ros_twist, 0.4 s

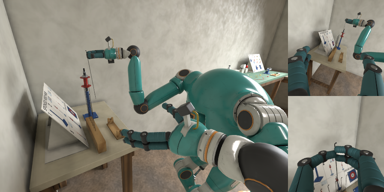R 659 -232 445, 99 -9 -7, -9 -100 -1, 0, tips 0 -7 129, 12 4 130, -12 5 130. L 450 239 329, 51 -85 -11, -82 -52 21, 126, tips 0 75 145, 12 -74 147, -12 -74 147. Base. Camera 534 548 525, -20 -91 -37, -98 21 2

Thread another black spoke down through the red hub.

right_twist: {linear: {x: 0.059, y: -0.181, z: 0.142}, angular: {x: 0.03, y: 0.08, z: 0.40}}
right_gripper: {position: 0.000}
right_thumb: {thumb_x: 0.000, thumb_y: 0.000, thumb_z: 0.000}
right_index: {index_x: 0.000, index_y: 0.000, index_z: 0.000}
right_middle: {middle_x: 0.000, middle_y: 0.000, middle_z: 0.000}
left_twist: {linear: {x: 0.000, y: 0.000, z: 0.000}, angular: {x: 0.00, y: 0.00, z: 0.00}}
left_gripper: {position: 0.126}
left_thumb: {thumb_x: 0.000, thumb_y: 0.000, thumb_z: 0.000}
left_index: {index_x: 0.000, index_y: 0.000, index_z: 0.000}
left_middle: {middle_x: 0.000, middle_y: 0.000, middle_z: 0.000}
cmd_vel: {linear: {x: 0.000, y: 0.000}, angular: {z: 0.000}}
